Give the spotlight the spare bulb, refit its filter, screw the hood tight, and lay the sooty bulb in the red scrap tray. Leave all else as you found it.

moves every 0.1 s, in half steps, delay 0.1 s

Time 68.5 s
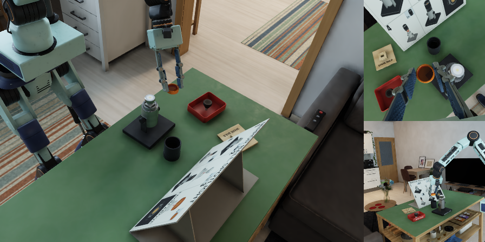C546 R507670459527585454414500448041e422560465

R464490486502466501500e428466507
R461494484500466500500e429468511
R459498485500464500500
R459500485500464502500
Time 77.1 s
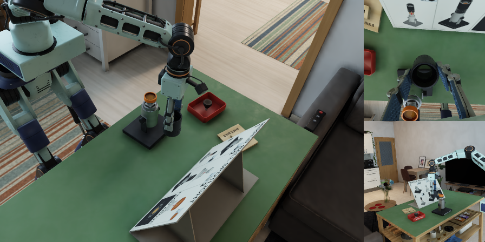C546 R511676428500600500469500405057e424588433

R457424555500474500500
R448446568502474500500
R444474575502474501500
R444500575503476503500
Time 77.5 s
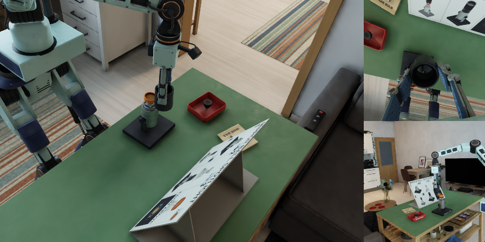C546 R502659439501600499488499401057e414576437

R456516558502482501500
R471522535502488501500
R487514515502494501500
R497506505
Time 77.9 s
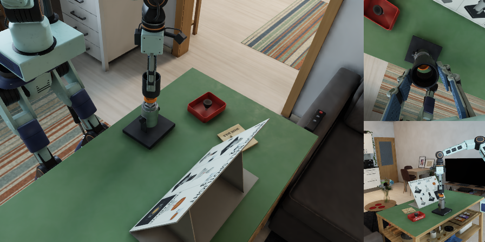C546 R492661452500600500503500400057e407572439

R500500502500500500500
hold
R502502500
R500508500
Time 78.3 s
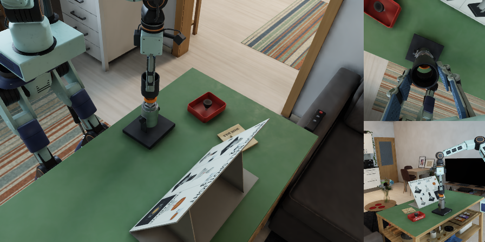C546 R492662452500600500504500400057e407572439

R500518500
R500526500
R500532500e506514488
R500534500e507516486
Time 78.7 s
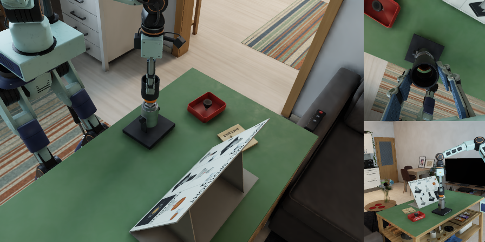C546 R492666452500600500504500400057e408574438

R500534500
R500526500
R498522500
R500516500
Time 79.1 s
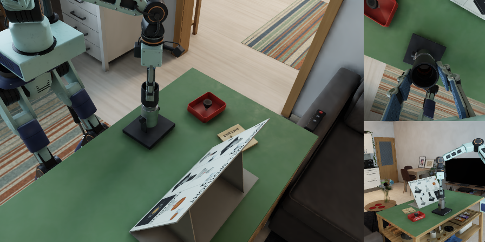C546 R492672452500600500503500400057e409576436

R500512500
R500508500
R500506500
hold
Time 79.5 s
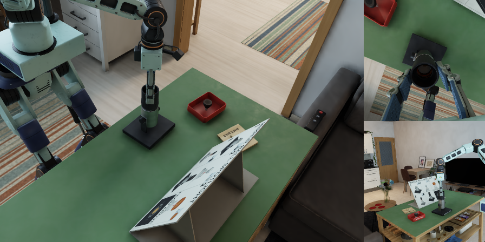C546 R492675452500600500503500400057e410576436

hold
R500506500500544500500
R500506500500588500500
R500506500500608500500
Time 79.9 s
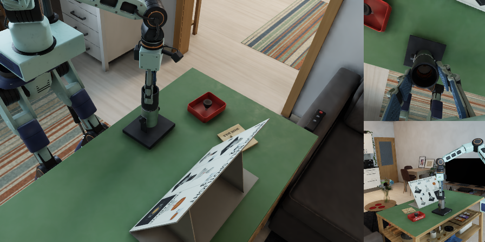C546 R492675452500600500472500404057e411574439

R500506500498608500500
R500506500498608500500
R500506500498608500500e508476535
R500506500498608500500
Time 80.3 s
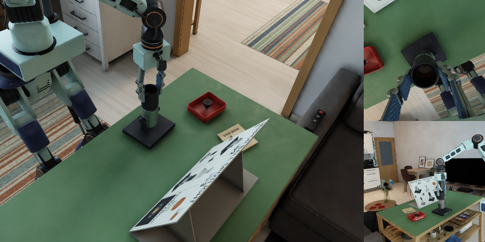C546 R492675452500600500412500453057e413567446

R500506502498610500500
R500506502498608500500
R500506502498608500500
R500506502498606500500
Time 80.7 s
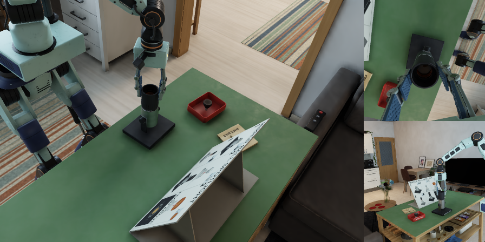C546 R492675452500600500403500522057e414564453

R500506502498606500500
R500506502500608500500
R500506500500608500500e512492524
R500506500498606500500
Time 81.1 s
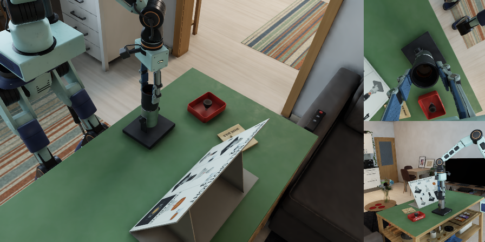C546 R492675452500600500457500590057e417560462

R502506500498608500500
R502506500498610500500
R502506500498608500500
R502506500498606500500
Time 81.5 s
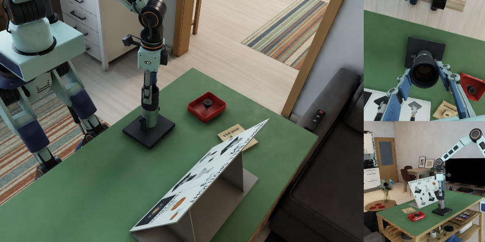C546 R492675452500600501526499597057e419558466

R502506500498606500500
R502506500496608501500
R502506500496608501500e511498520
R502506500498608500500
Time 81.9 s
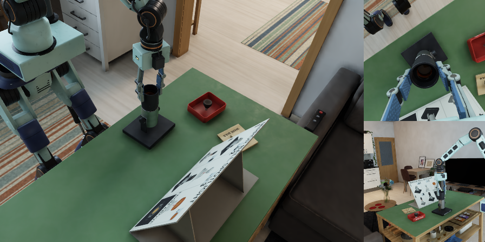C546 R492675453501600501587499550057e421557472

R501506498499608502500
R500506498499608502500
R500506498499608502500
R500506498499606502500
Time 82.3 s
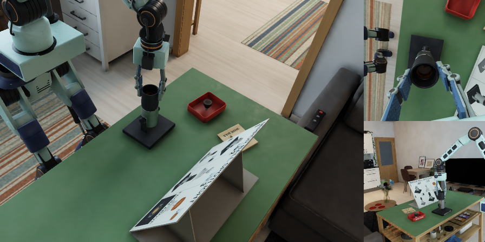C546 R492675453501600500593499462057e423556477

R500506498499608502500
R500506498499608502500
R500506498498606500500
R500506498500608500500
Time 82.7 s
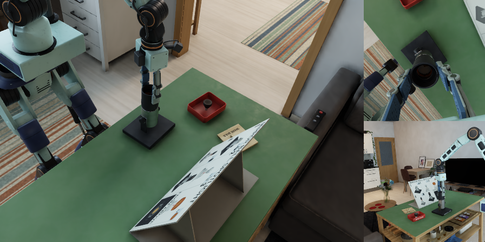C546 R492676452500600500546500411057e425556481

R500506500500600500500
R500506500498564500500
R500506500500524500500
hold
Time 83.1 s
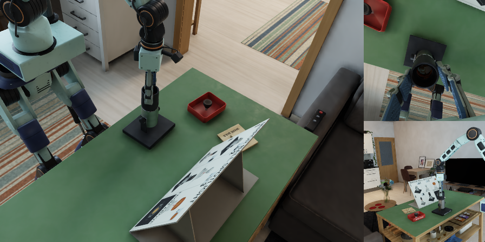C546 R492676452500600500491500400057e427556485

hold
R500506500500502500516
hold
hold
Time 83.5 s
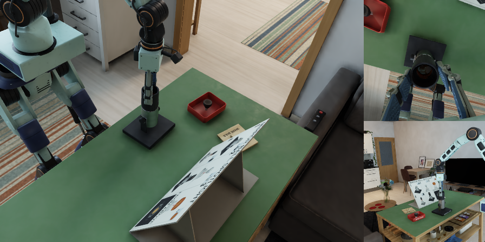C546 R492676452500600500489500401067e427556485

hold
R500498500500492500500e496498493
R500500500500454500500e494498485
R500500500500416500500
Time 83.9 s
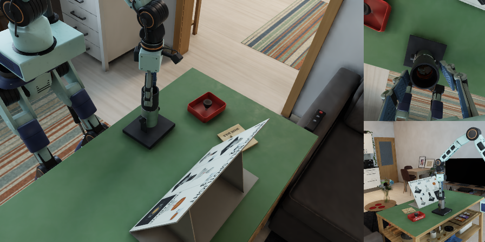C546 R492676452500600500504500400073e427556483

R500500500500398500500
R500500500500396500500
R500500500500394502500
R500500500500394502500
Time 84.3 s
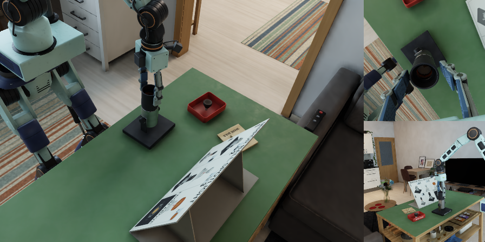C546 R492676452500600499573500432073e425556480

R500500500502392500500
R498500500502394500500
R500500500502394500500e488504474
R500500500500394502500
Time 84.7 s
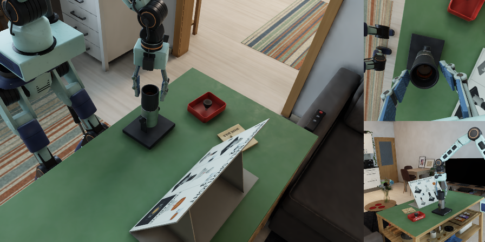C546 R492676452500600500600500496073e424556476

R500500498500396502500
R500500500502394500500
R500500500502396500500
R500500500500394500500
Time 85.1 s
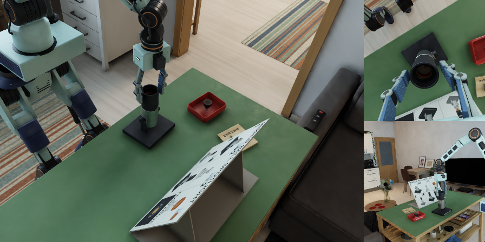C546 R492676452500600500572500569073e421557471

R500500500500394500500e489506470
R500500500502394501500
R500500498502394501500
R500500500500394500500
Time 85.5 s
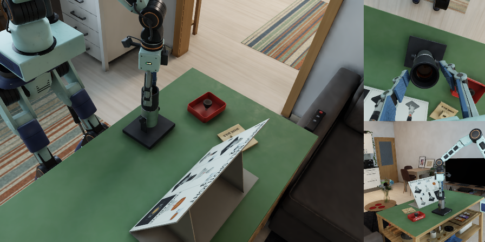C546 R492676452500600500500500600073e419558465

R500500500500396500500
R500500500500396500500
R502500500502394500500
R500500500502394501500e487516464
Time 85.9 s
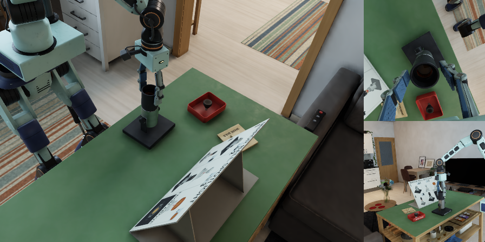C546 R492676452500600500422500562073e416561458

R500500500500394502500
R500500500500394500500
R500500500500394500500
R500500498502394500500e488524458
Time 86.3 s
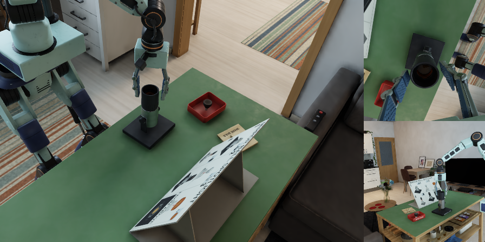C546 R492676452500600500400500497073e415564453

R500500500502394500500
R500500500500394500500
R500500502500396500500
R500502500500396502500e490536459
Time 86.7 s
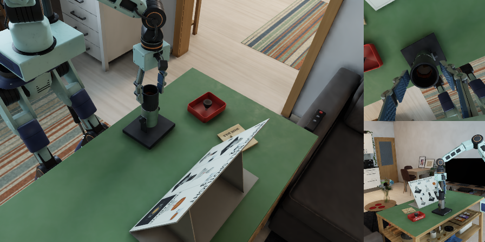C546 R492676452500600500433500426073e412569444

R500502498500394502500
R500500500502402500500
R500500502502440500500
R500500500500478500500
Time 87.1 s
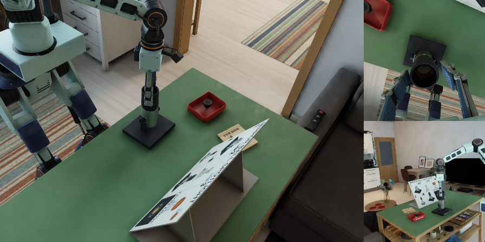C546 R492676452500600500502500400073e410577435

hold
hold
R500500500500502500460
R500500500500502500460
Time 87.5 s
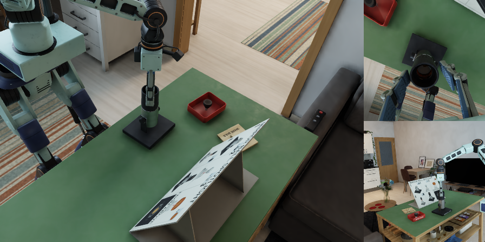C546 R492676452500600500504500400072e410577436

R500500500500500500460
R500500500500500500460
R500500498500500500490
R500500500500500500490
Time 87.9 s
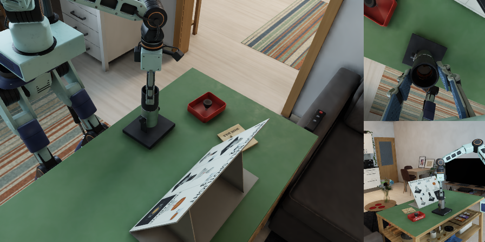C546 R492676452500600500504500400056e410577436

R500500500500508500490
R500502500500544500500
R500502500500584500500
R500502500500602500500
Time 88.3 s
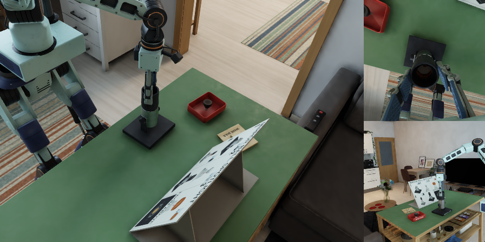C546 R492676452500600500471500404056e411574439

R500502500500604500500
R500502500498606500500e508474533
R500502500498606500500
R500502500498604500500
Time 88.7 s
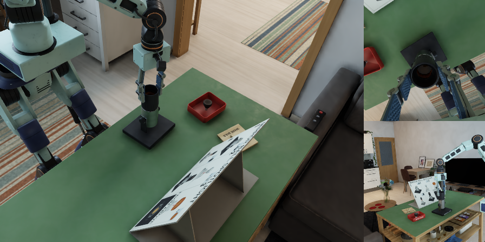C546 R492676452500600500411500454056e413568446

R500502500498606500500
R500502500498606500500
R500502500498606500500
R500502500498606500500
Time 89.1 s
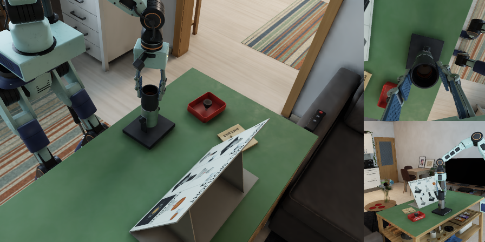C546 R492676452500600501403500523056e414564452

R500502500498604500500
R500502500498604500500
R500502500498608500500e513490528
R502502500498606500500
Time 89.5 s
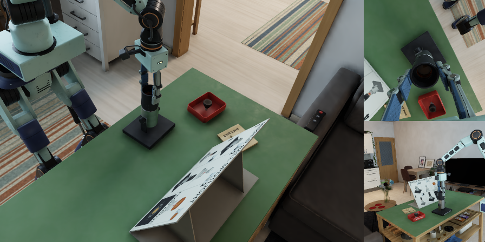C546 R492676452501600501448500585056e417560460

R502502500498606500500
R502502500499606502500
R502502500499606502500
R502502500498604500500
